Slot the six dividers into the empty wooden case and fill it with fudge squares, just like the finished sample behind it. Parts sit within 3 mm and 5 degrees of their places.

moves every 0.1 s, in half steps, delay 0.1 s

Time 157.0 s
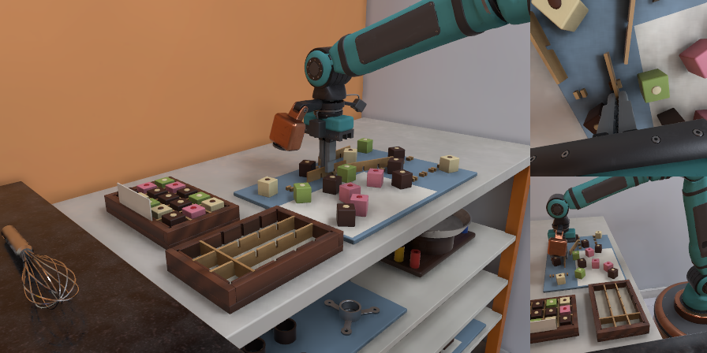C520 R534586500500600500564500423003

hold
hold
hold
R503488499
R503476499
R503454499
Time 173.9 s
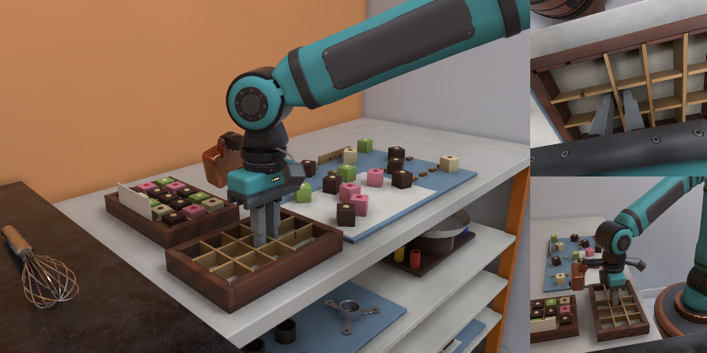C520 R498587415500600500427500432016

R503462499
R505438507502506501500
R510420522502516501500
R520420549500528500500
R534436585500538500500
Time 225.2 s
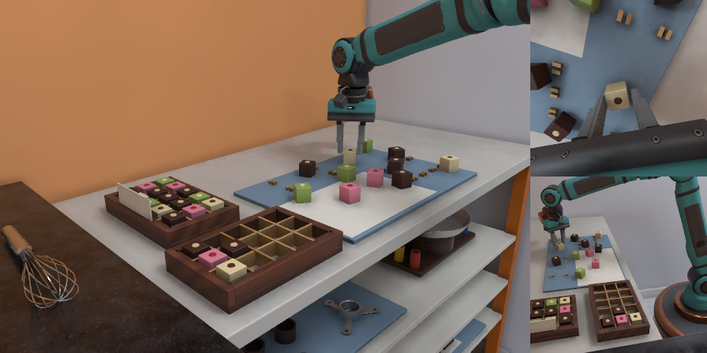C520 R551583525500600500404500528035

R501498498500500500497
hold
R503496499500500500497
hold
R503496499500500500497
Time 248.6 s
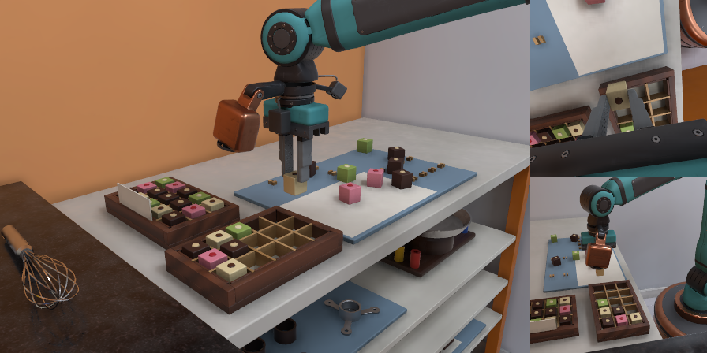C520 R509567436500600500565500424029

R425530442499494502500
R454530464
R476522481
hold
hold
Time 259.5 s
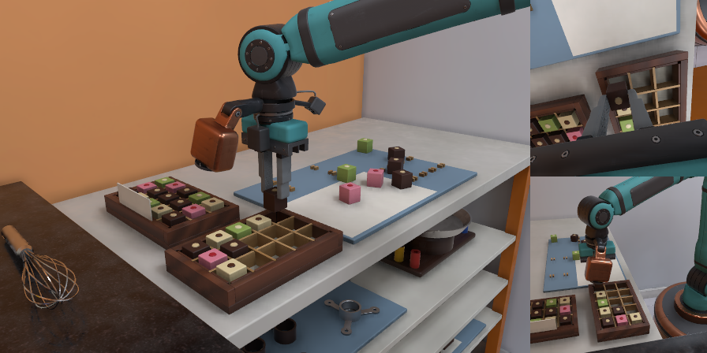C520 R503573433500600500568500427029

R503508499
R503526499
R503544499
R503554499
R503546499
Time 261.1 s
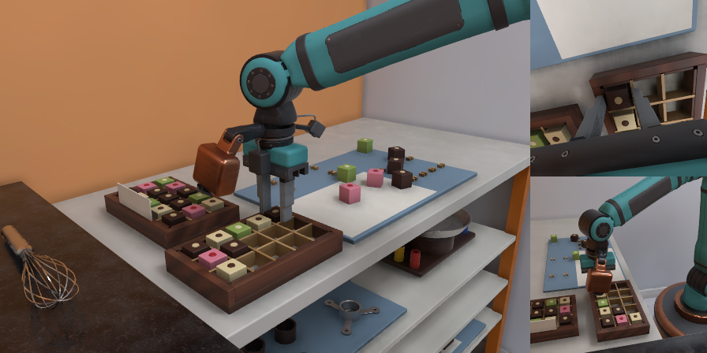C520 R503583433500600500568500427041

R510454506500502500500
R528440516500504500500
R551442535500508500500
R580454554500512500500
R600470570500514500500
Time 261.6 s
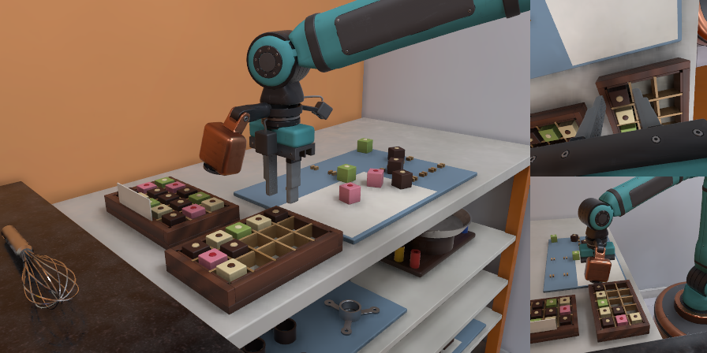C520 R507574436500600500566500425041

R612484577500514500500
R617492580500514500500
R617496580500514500500
R618498583501514498500
R618498583501514498500
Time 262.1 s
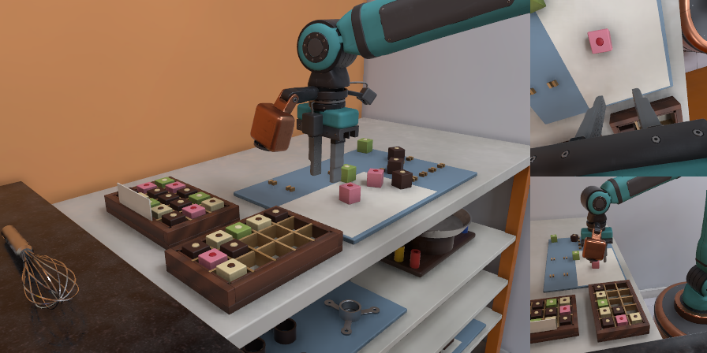C520 R528572451499600499559500419041

R618498583501514498500
R619498581503516499500
R618498583503516499500
R618498583503516499500
R615504581501514498500
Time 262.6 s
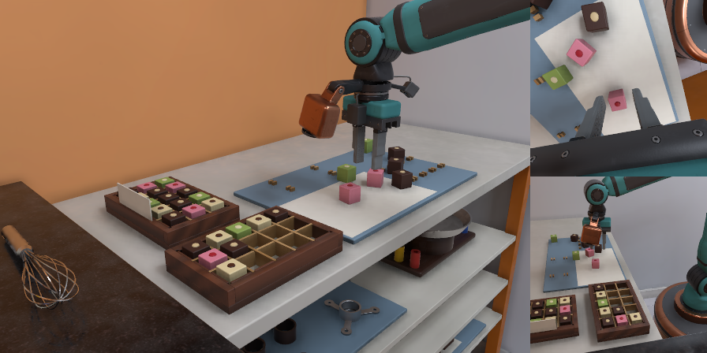C520 R551572467499600500550500414041

R612512577500514500500
R596522566500512500500
R571534549
R543532530
R521524515
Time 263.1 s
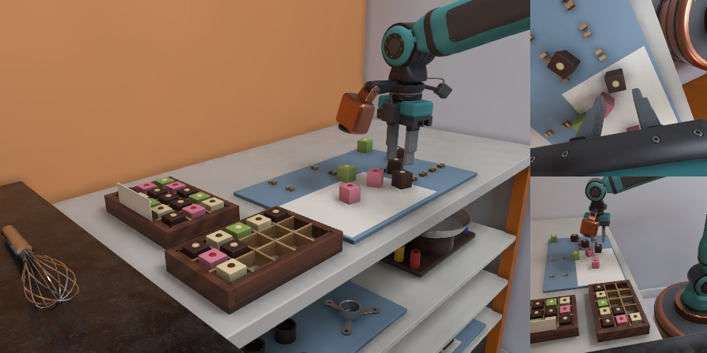C520 R570575480499600499543500410041

R510510506
R504502500501500498500
hold
hold
hold
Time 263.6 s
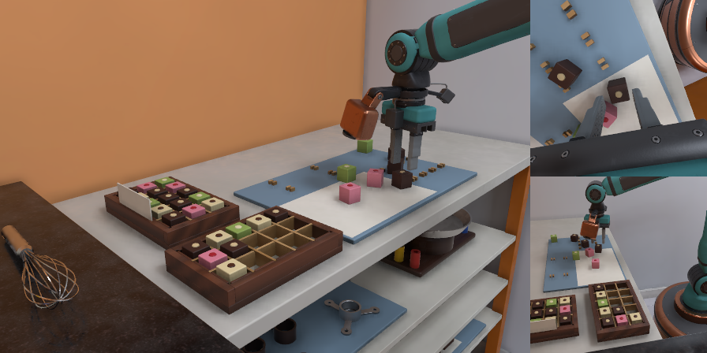C520 R572578481500600500543500410041

hold
hold
hold
R499498497
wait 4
R500508500
R500520500
R500528500
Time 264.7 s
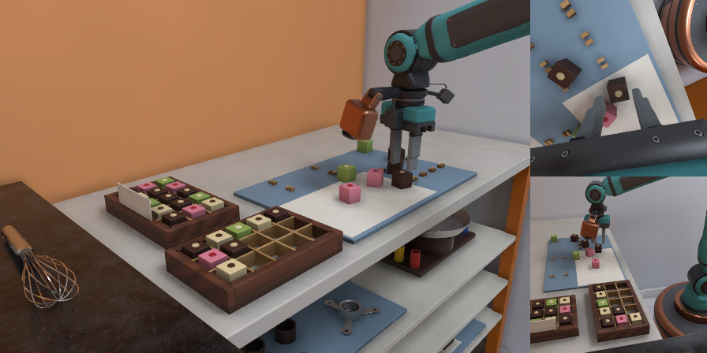C520 R571578481500600500543500410041

R501528498
R501520498
hold
hold
hold
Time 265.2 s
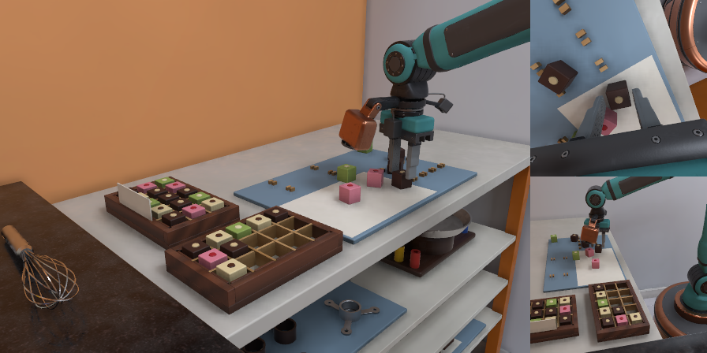C520 R571583481500600500543500410041

R501498498
hold
R501498498500500500497
R501498498500500500496
hold
R501498498500500500497
hold
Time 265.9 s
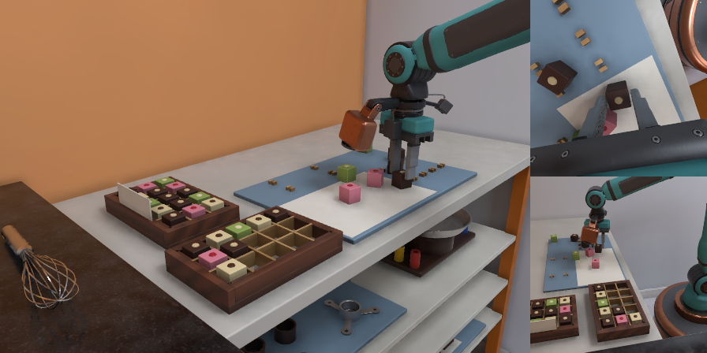C520 R571583481500600500543500410034

R501498498500500500497
hold
R501498498502500501497
hold
hold
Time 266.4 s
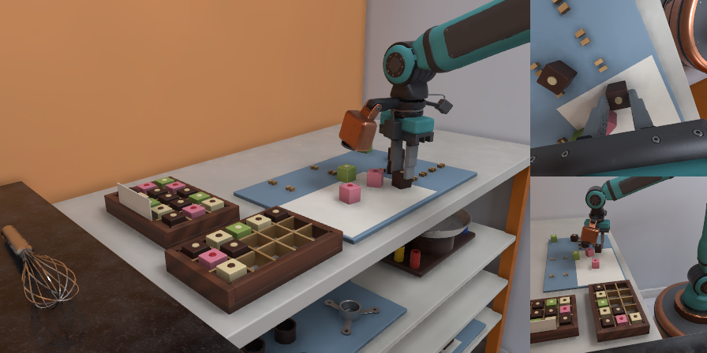C520 R571583481500600500543500410029

R501496498
R500490500
R500478500
R501454498
R500432496
R485422482500510500500
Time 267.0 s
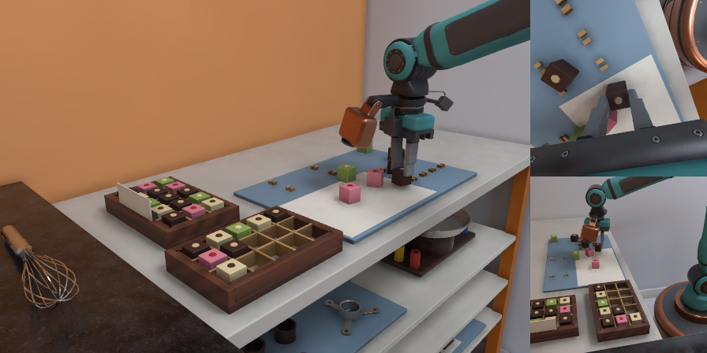C520 R571581481500600500543501410029

R465424465500522500500
R441444442500536500500
R422462424500544500500
R410480412500550500500
R403490408499552502500
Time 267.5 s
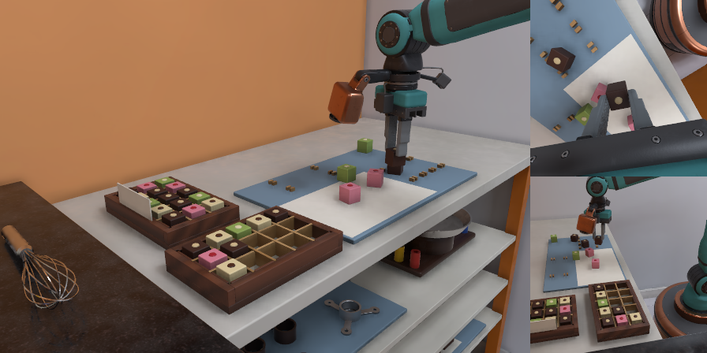C520 R564568474500600501529501404029

R401496407499552502500
R402498406499552502500
R402498406499552502500
R402498406499554502500
R402498406499554502500
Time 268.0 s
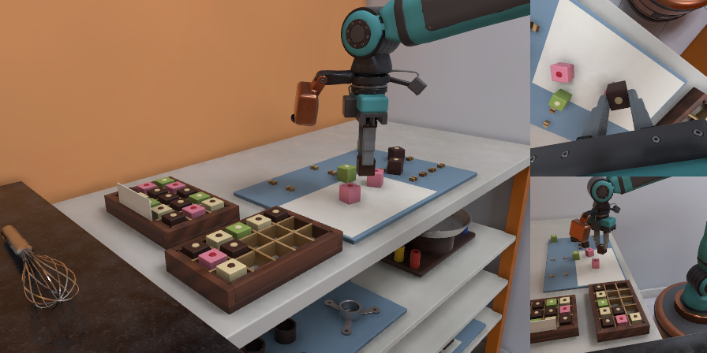C520 R544567457500600501494501400029

R402498406499554502500
R402498406499552502500
R402498406499552502500
R402498406499552502500
R402500406500552500500
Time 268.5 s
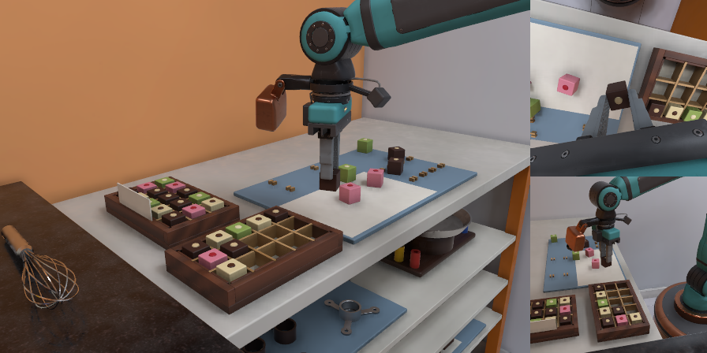C520 R525567439500600500459500409029

R403504408499552502500
R408512411499550502500
R426524429499538502500
R448530446499526502500
R472526469
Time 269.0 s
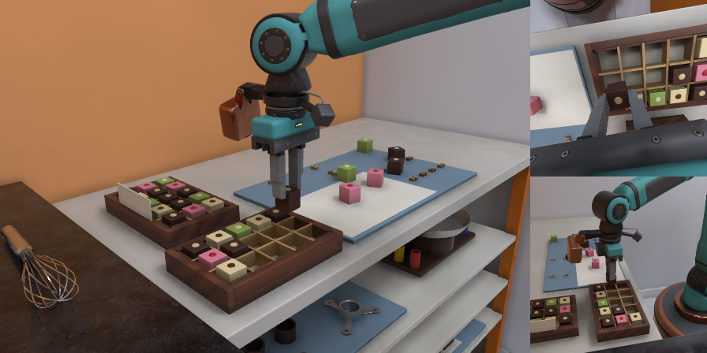C520 R506569422500600501431500428029

hold
R497504494
hold
hold
hold
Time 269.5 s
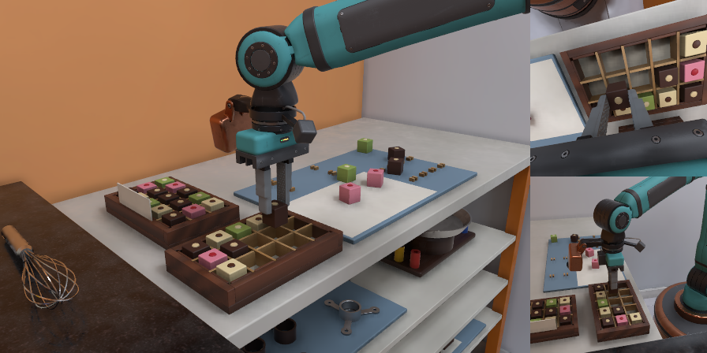C520 R502573418500600500427500432029

R503518499
R503538499
R503554499
R502554501
R503540499
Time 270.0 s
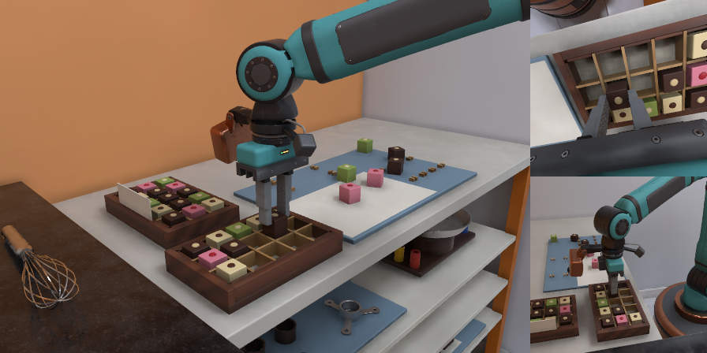C520 R502579418499600500427500432029

hold
hold
hold
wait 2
R503498499500500500512
hold
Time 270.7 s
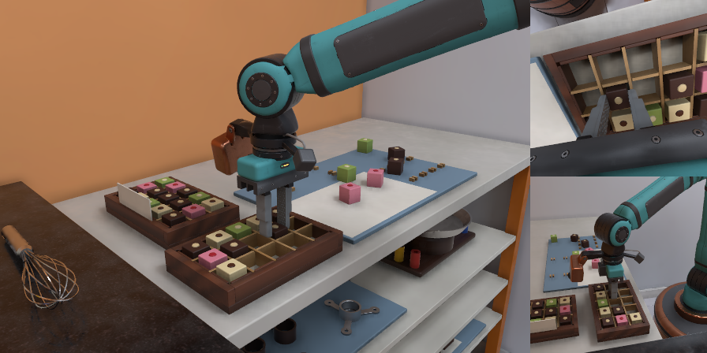C520 R502583418499600500427500432029

hold
hold
R501494498
R501480498
R503464502
R516446516500498500500
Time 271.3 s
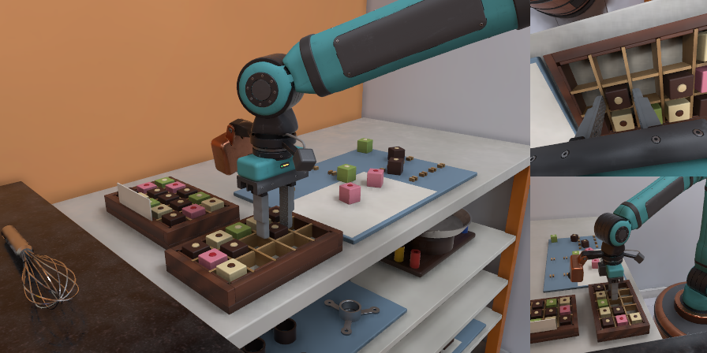C520 R502582418500600500427500432041

R533438535500494500500
R556446563500492500500
R574460587500490500500
R588476603500488500500
R593488610500488500500
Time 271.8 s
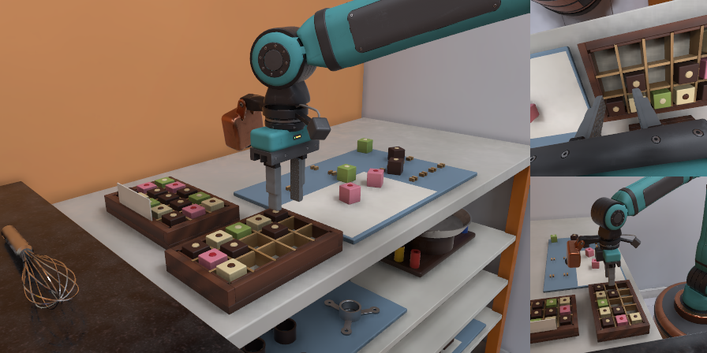C520 R508573426499600500429500429041

R597494612501486498500
R598496613501486498500
R597498615503486499500
R597498615502488501500
R597498615502488501500
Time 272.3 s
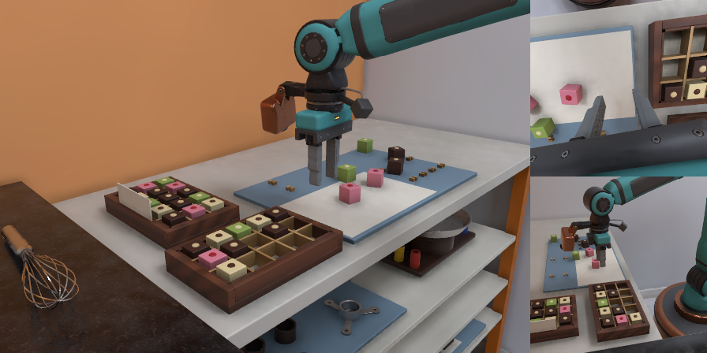C520 R527572448500600499436499423041

R598498613501488498500
R598498613501486498500
R597500615501486498500
R597500615503486499500
R597498615503488499500
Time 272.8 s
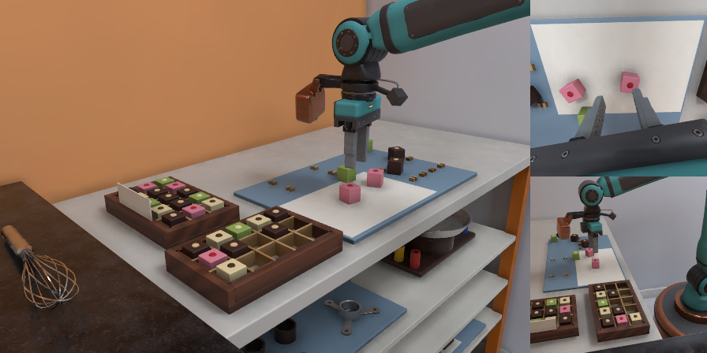C520 R545572470500600499443499418041

R597498615503488499500
R596500614501488498500
R593508610501488498500
R587516604500488500500
R570528583
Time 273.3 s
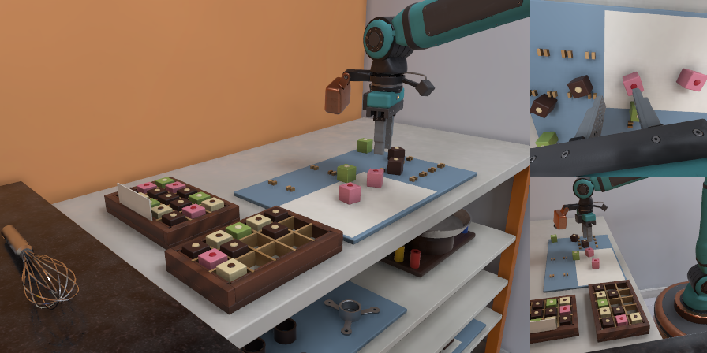C520 R564572492500600500450499414041

R550534557502494501500
R528530531
R514518513501498498500
hold
hold
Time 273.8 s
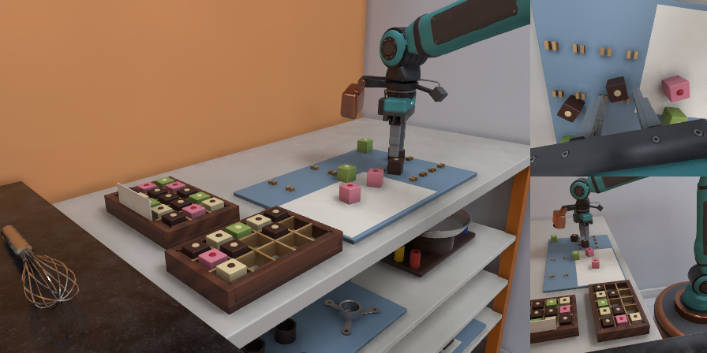C520 R574578503499600500453499412041

hold
hold
R500508500
R500518500
R500528500
R499528497
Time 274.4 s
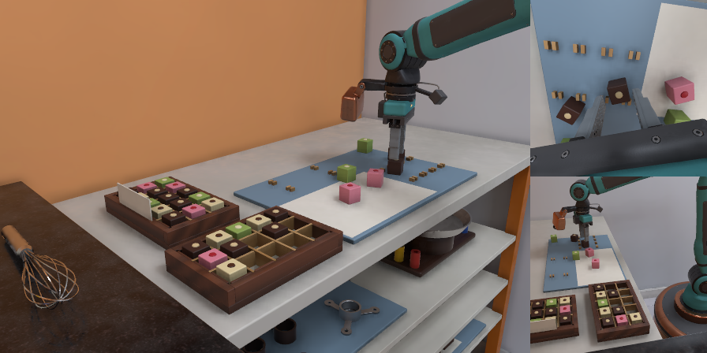C520 R574580503500600500454500411041

R499520497
hold
hold
hold
hold
R501498498500500500497
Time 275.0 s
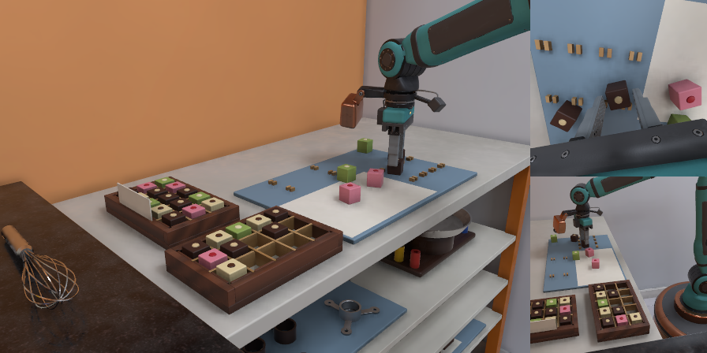C520 R574583503500600500454500411041

R501498498500500500496
R501498498500500500497
hold
R501498498500500500497
hold
